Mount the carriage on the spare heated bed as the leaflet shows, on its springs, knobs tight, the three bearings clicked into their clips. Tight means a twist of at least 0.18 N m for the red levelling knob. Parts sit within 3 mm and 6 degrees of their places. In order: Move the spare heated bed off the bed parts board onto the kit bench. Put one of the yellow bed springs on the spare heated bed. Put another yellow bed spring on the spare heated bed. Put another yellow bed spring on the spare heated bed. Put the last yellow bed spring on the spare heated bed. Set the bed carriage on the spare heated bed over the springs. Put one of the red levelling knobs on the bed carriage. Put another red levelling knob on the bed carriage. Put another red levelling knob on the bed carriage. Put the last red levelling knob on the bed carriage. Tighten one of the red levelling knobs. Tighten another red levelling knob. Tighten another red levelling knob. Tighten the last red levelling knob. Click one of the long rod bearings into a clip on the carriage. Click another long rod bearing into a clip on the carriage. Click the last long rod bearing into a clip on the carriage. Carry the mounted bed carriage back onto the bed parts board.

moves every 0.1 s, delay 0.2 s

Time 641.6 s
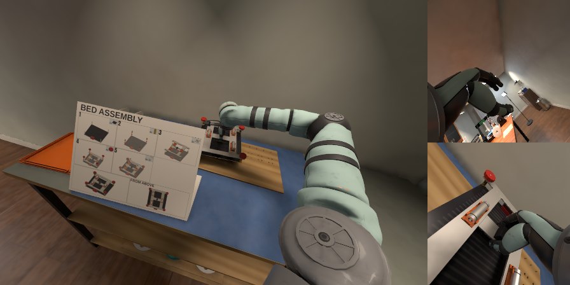C537 R527598392500600499515501599013t513528603i520555605m505550605e586539328 L353509250431557545548582469043t513489604i520433606m505433605e399524150 E458528

R504495498
R500495498 B500499501
R500495498500501500500 B501499502
R504495497 B501498505
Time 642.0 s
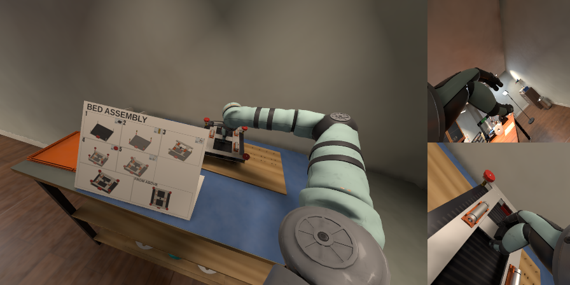C537 R530598391500600500516500599013t513528603i520555605m505550605e588538327 L353509250431557545548582469043t513489604i520433606m505433605e400524151 E458528

R508495496501502500500 B500497508
R512495494501502500500 B500497511
R515495493500502500500 B501496513
R516494493500503500500 B501495515
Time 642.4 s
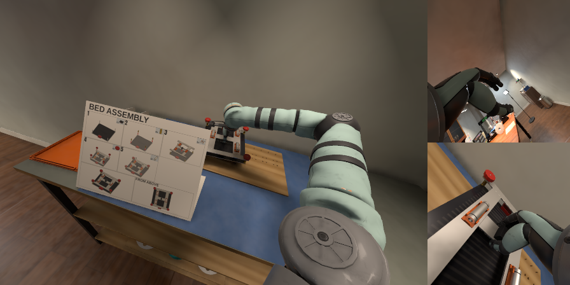C537 R531598391500600500518500598013t513528603i520555605m505550605e589537326 L353509250431557545548582469043t513489604i520433606m505433605e400524150 E458528

R518495493500504499500 B501494517
R520496491500504499500 B501494518
R522495490501504500500 B501493520
R523495489501504500500 B501493521
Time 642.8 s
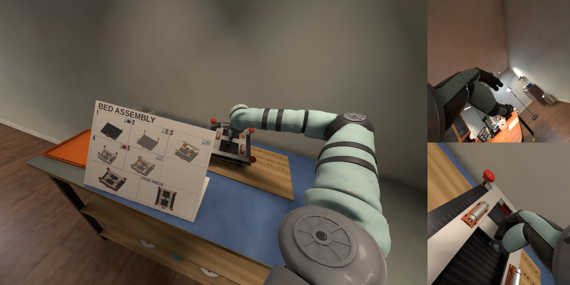C537 R538598388500600500522500597013t513528603i520555605m505550605e593535323 L353509250431557545548582469043t513489604i520433606m505433605e400524151 E458528

R523495488500505500500 B501493522
R523495488500505500500 B501492523
R523495488500505500500 B501492523
R523496488500505500500t502521491m499492496 B501492523
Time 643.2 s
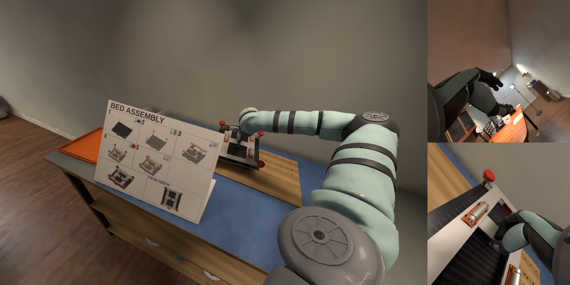C537 R548598384500600500529500596013t513528603i520555605m505550605e598531317 L353509250431557545548582469043t513489604i520433606m505433605e399524150 E458528

R522495487500504499500 B501493522
R521495487500504499500 B501493521
R520494487500504500500 B501493520
R518495488500504500500e508497488 B501494519
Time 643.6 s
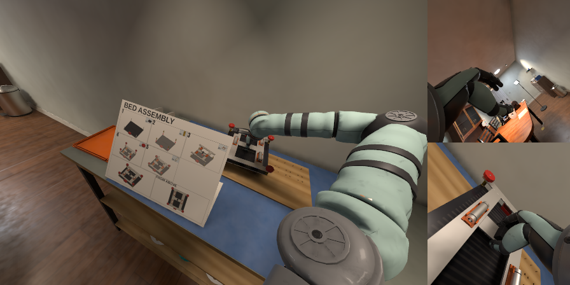C537 R558598379500600500535500594012t513528603i520555605m505550605e602526310 L353509250431557545548582469043t513489604i520433606m505433605e399524150 E458528

R517495489500504499500 B501494517
R514495489500503500500 B501495515
R512495491500503500500 B501496513
R509495492 B501496511
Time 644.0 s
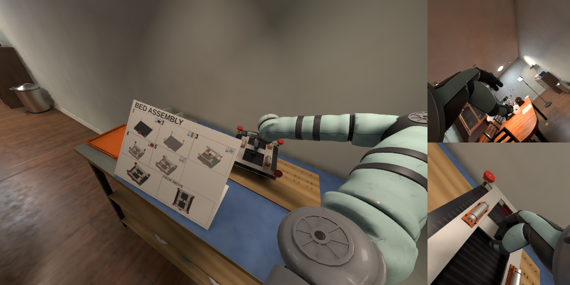C537 R566598375500600500541500591012t513528603i520555605m505550604e606524304 L353509250431557545548582469043t513489604i520433606m505433605e399524151 E458528

R507495493501501499500 B501497508
R505496495501501500500 B500498506
R502495497500501500500
hold
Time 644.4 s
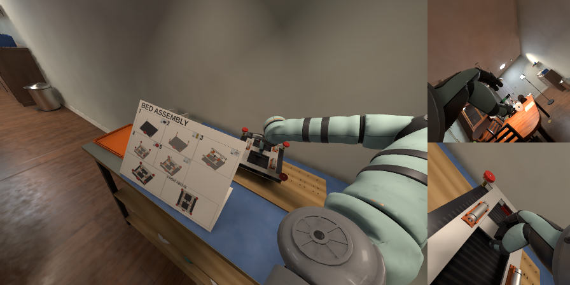C537 R571598372500600500544500590012t513528603i520555605m505550604e607522301 L353509250431557545548582469043t513489604i520433606m505433605e399524151 E458528

hold
Rt503521491i498490497m500492497
hold
hold
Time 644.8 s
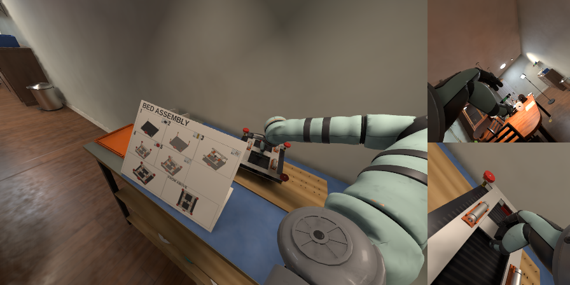C537 R571598372500600500544500590012t512528603i520555605m505550604e607522300 L353509250431557545548582469043t513489604i520433606m505433605e399524151 E458528

hold
hold
hold
hold
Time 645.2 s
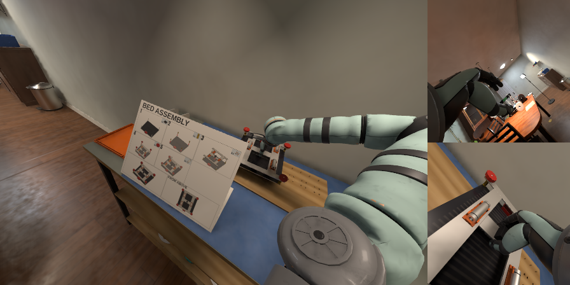C537 R571598372500600499544501590012t513528603i519555605m505550605e607522300 L353509250431557545548582469043t513489604i520433606m505433605e399524151 E458528

hold
hold
hold
hold
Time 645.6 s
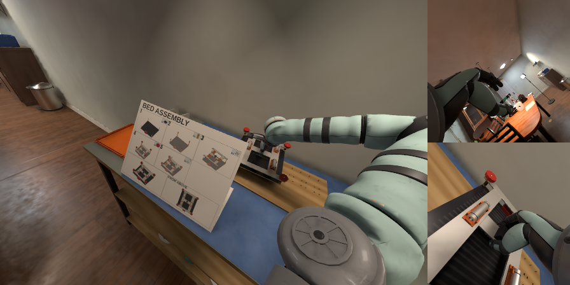C537 R571598372500600499544500590012t513528603i519555605m505550605e607522300 L353509250431557545548582469043t513489604i520433606m505433605e399524151 E458528

hold
hold
R493495502
R486495507
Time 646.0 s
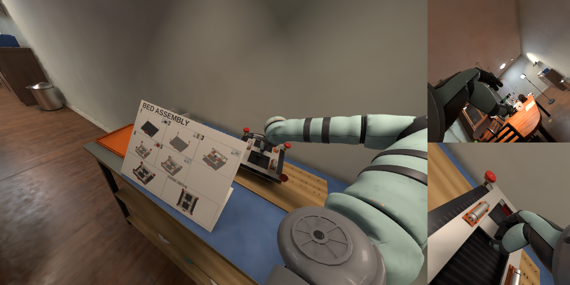C537 R571598372500600499544501590012t513528603i519555605m505550605e607522300 L353509250431557545548582469043t513489604i520433606m505433605e399524151 E458528

R478496512
R473496515501499500500
R471496516
R471496516
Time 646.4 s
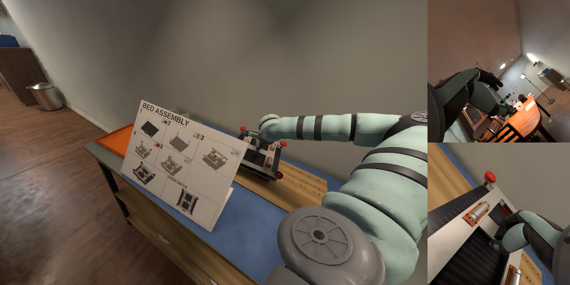C537 R566598375500600499544501590012t513528603i519555605m505550605e605524306 L353509250431557545548582469043t513489604i520433606m505433605e399524151 E458528

R471495516
R471495516
R471495515501499500500
R471496515
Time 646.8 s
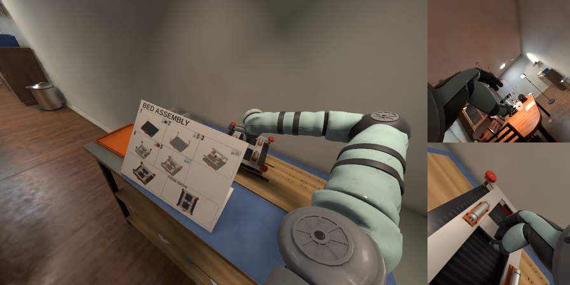C537 R553599383500600499544501590012t513528603i519555605m505550605e598531316 L353509250431557545548582469043t513489604i520433606m505433605e399524151 E458528

R471496516
R471496516
R472496515
R473497514502499500500e473511517
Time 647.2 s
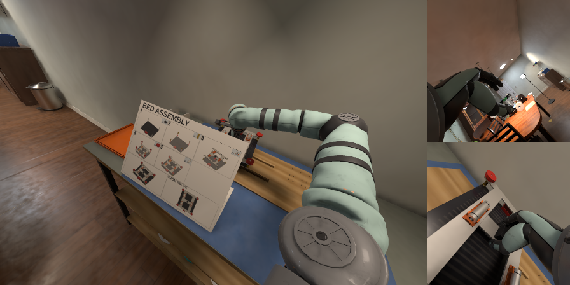C537 R540599391500600499543501590012t513528603i519555605m505550605e589537326 L353509250431557545548582469043t513489604i520433606m505433605e399524150 E458528

R474499512e474509514
R476501511t501521491m500492497e473509513
R477502511
R479502510
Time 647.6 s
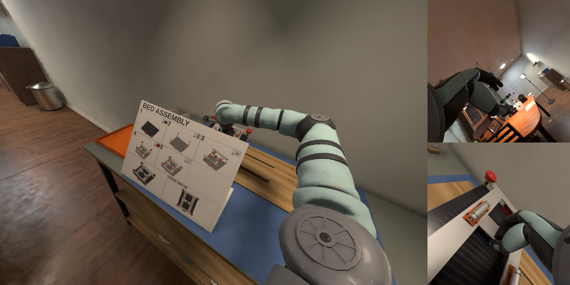C537 R528600398500600500543500591012t513528603i519555605m505550605e578542332 L353509250431557545548582469043t513489604i520433606m505433605e400524150 E458528

R482505508
R485506506
R492507503
R498507499
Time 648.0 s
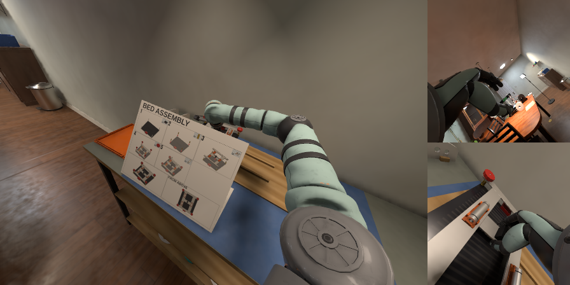C537 R519604404500600500542500591012t512528603i519555605m505551605e568547336 L353509250431557545548582469043t513489604i520433606m505433605e400524150 E458528

R500505498
R501503498
R500501498
R500501498
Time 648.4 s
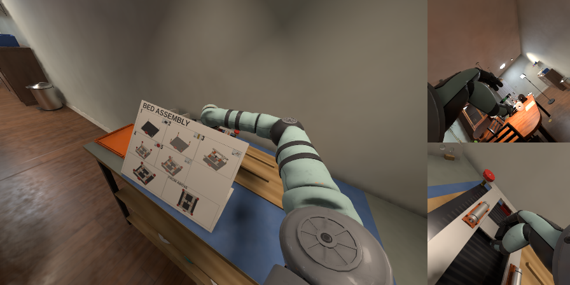C537 R517609405500600500542500591012t512528603i519555605m505551605e566550337 L353509250431557545548582469043t513489604i520433606m505433605e400524150 E458528

R500501498
R500501498
R501501498
R501500498
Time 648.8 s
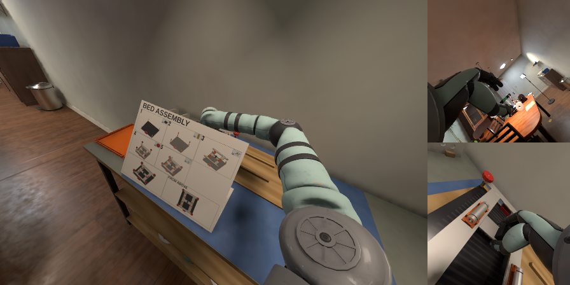C537 R516612405500600500542500591012t512529603i519555605m505551605e565551337 L353509250431557545548582469043t513489604i520433606m505433605e400524150 E458528

hold
hold
Rt504519492
hold
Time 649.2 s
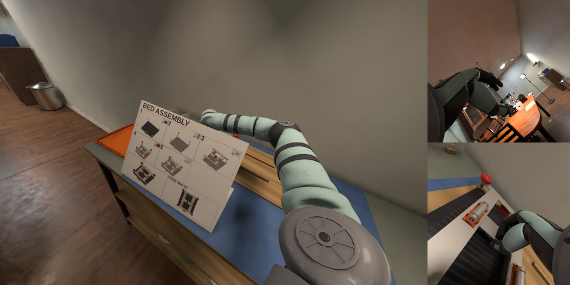C537 R517614405500600500542500591011t511530603i519555605m505551605e565552338 L353509250431557545548582469043t513489604i520433606m505433605e400524150 E458528

hold
hold
hold
R499495498
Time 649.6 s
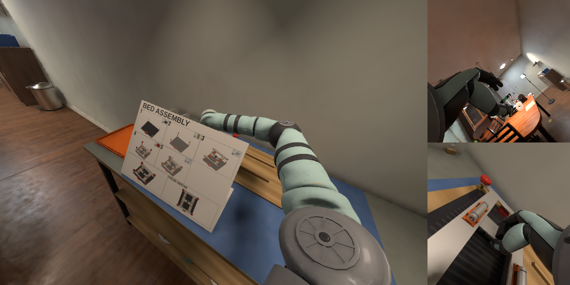C537 R517614405500600500542500591010t512530602i519555605m505550605e565552338 L353509250431557545548582469043t513489604i520433606m505433605e400524150 E458528

hold
R500494498500500500500
hold
hold
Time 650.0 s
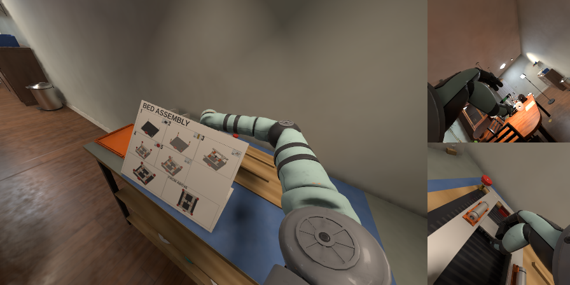C537 R516614405500600500542500591010t513530602i519555605m505550605e565552338 L353509250431557545548582469043t513489604i520433606m505433605e400524150 E458528

hold
R500497498
R500498498
R501498498
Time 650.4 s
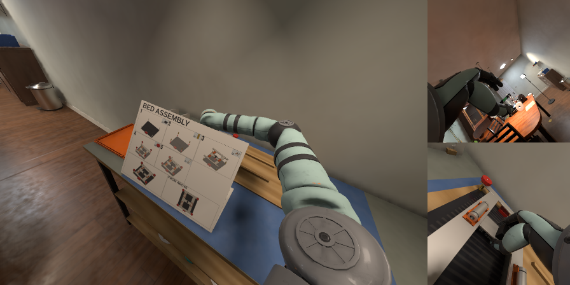C537 R516614405500600500542500591010t513530602i519555605m505550605e565552338 L353509250431557545548582469043t513489604i520433606m505433605e400524150 E458528

R501497498
R500497498
R500497499
hold
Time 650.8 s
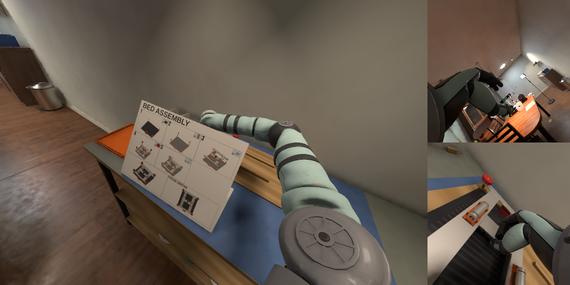C537 R516615405500600500542500591010t513530602i519555605m505550605e565552338 L353509250431557545548582469043t513489604i520433606m505433605e400524150 E458528

hold
R500499498t502514494i500493498m500494498
Rt500505499i500497500m500498500
Rt500499500i500501500m500501500
Rt500498500i499501500m500502500
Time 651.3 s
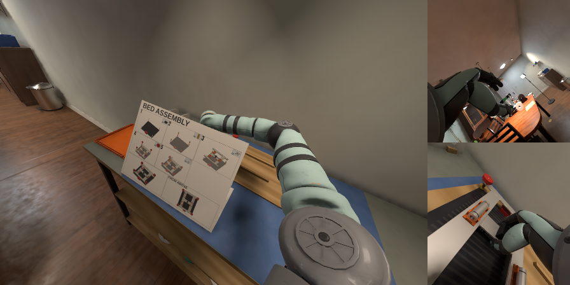C537 R516615405500600501542500591009t513531602i519554605m505549605e565553338 L353509250431557545548582469043t513489604i520433606m505433605e400524151 E458528

Rt500498500i499501500m500502500
Rt500497500i500502500m500502500
Rt500493501i500505500m500507500
Rt500487502i501513500m500514500
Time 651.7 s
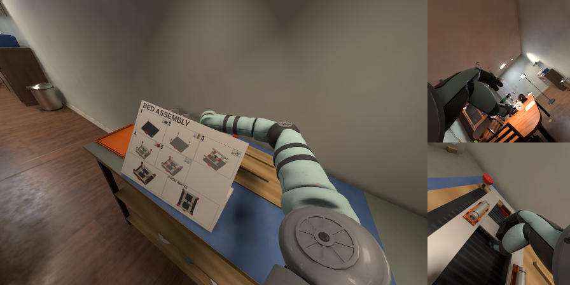C537 R516615405500600500542500591014t513528603i519557605m505552605e564553338 L353510250431557545548582469043t513489604i520433606m505433605e400524151 E458528

Rt500484502i501514500m500515500
Ri501508500m500511500
Ri500501500
hold
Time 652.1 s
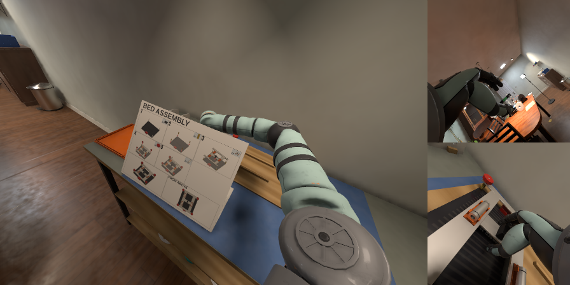C537 R516615405500600500542500591041t513515605i520570605m505566605e564553338 L353510250431557545548582469043t513489604i520433606m505433605e400524151 E458528

R501498499t500498500i500499500
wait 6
R501498500
R501498501
hold
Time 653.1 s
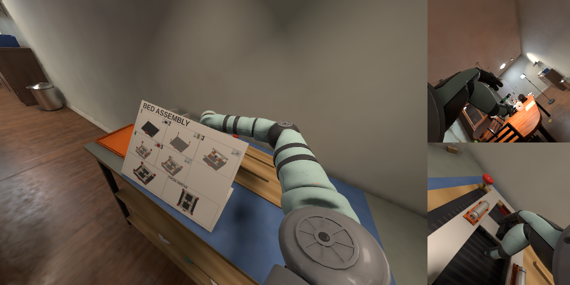C537 R516615405500600500542500591047t513509605i520569605m505569605e564553338 L353510250431557545548582469043t513489604i520433606m505433605e400524151 E458528

R501497499
R501493499
R501487499
R500482499
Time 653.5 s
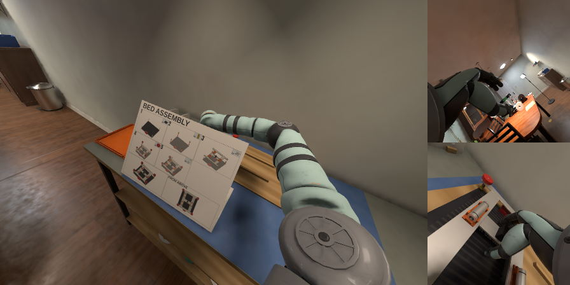C537 R516615405500600500542500591047t513509605i520569605m505569605e564553338 L353510250431557545548582469043t513489604i520433606m505433605e400524151 E458528

R500478499
R501477499
R501477499
R501473499
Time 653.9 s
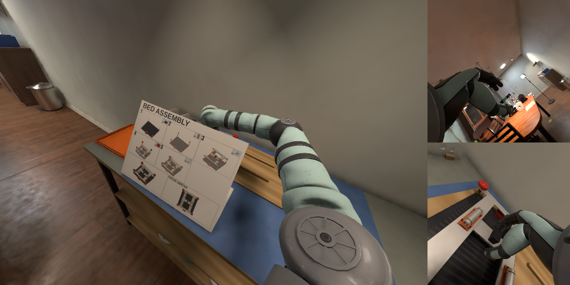C537 R516608405500600500542500591047t513509605i520569605m505569605e565550338 L353510250431557545548582469043t513489604i520433606m505433605e400524151 E458528

R501470499
R500475499
R500482499
R501490499
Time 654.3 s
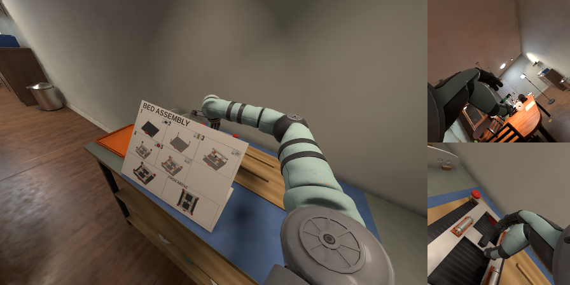C537 R517597405500600500542500591048t513509605i520569605m505569605e566546337 L353510250431557545548582469043t513489604i520433606m505433605e400524151 E458528

hold
hold
hold
R500498499
R500498500
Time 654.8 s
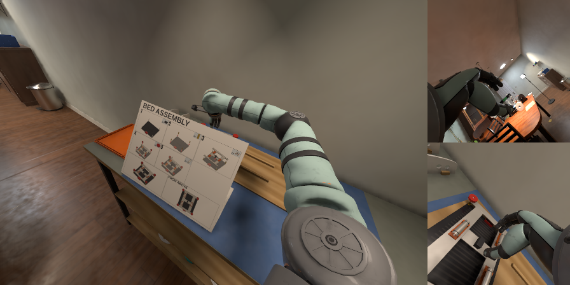C537 R517593405500600500542500591048t513509605i520569605m505569605e567544337 L353510250431557545548582469043t513489604i520433606m505433605e400524151 E458528

R500499500
hold
hold
hold
hold
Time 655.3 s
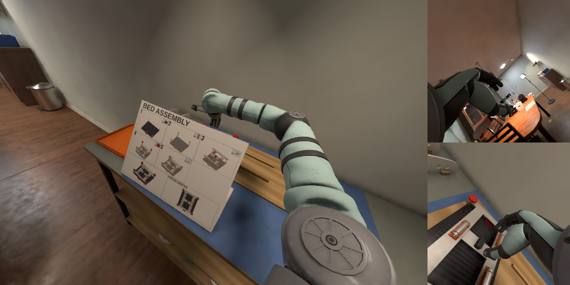C537 R516593406500600500542500591048t513509605i520569605m505569605e566544337 L353510250431557545548582469043t513489604i520433606m505433605e400524151 E458528

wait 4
R507496496500498500500t500495500i500505500m500505500
R514492492500496500500t500489500i500511500m500511500
R525487486500494500500t500487500i500513500m500513500
R534484481500491500500
R539482479499490500500
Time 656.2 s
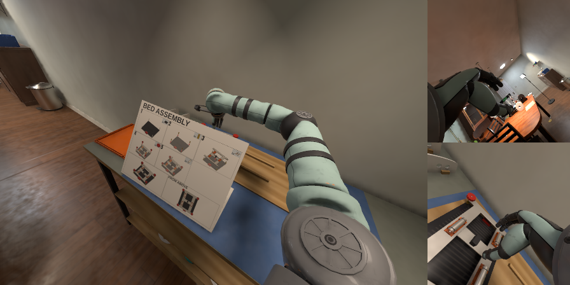C537 R521591403500600501538499592061t513503605i520577606m506576605e570543336 L353510250431557545548582469043t513489604i520433606m505433605e400524151 E458528

R540481478499489500500
R540481478499489500500
R540481479499489500500
R540481479499489500500
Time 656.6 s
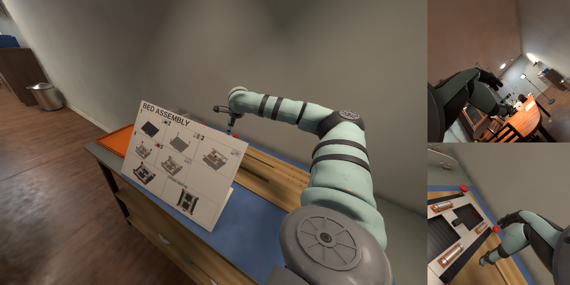C537 R537584394500600501523499597075t513496605i520583605m506583605e588535326 L353509250431557545548582469043t513489604i520433606m505433605e399524151 E458528

R540481478499489500500e528483462
R539481478499490500500
R537483480499490501500
R528487485499492500500
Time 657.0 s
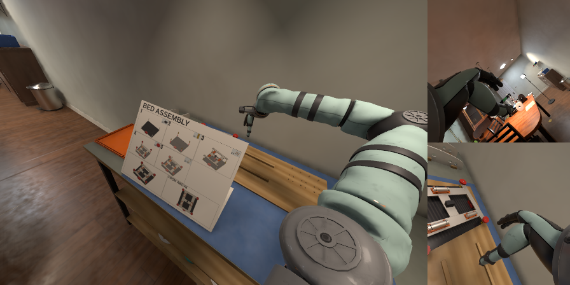C537 R554576385500600501507499600075t513496605i520583605m506583605e603526309 L353509250431557545548582469043t513489604i520433606m505433605e399524151 E458528

R518491490499495500500
R509495495
hold
hold
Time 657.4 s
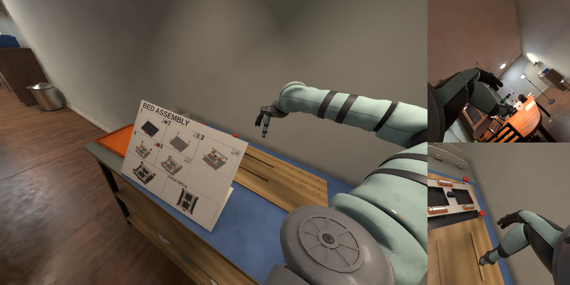C537 R564572380500600500497500600075t513496605i520583605m506583605e609522297 L353509250431557545548582469043t513489604i520433606m505433605e399524151 E458528

hold
hold
hold
hold
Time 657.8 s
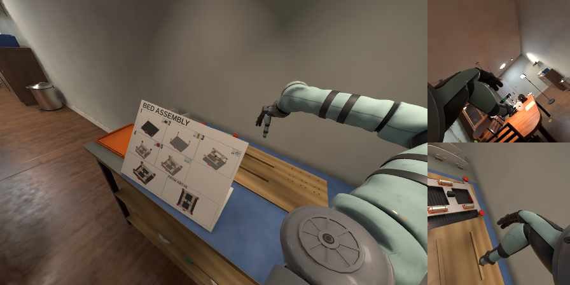C537 R565571380500600500497500600075t513496605i520583605m506583605e610522296 L353509250431557545548582469043t513489604i520433606m505433605e399524151 E458528

hold
hold
hold
hold
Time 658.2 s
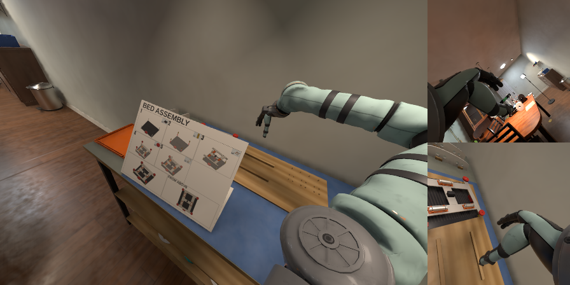C537 R565571380500600500497500600075t513496605i520583605m506583605e610522296 L353509250431557545548582469043t513489604i520433606m505433605e399524151 E458528

hold
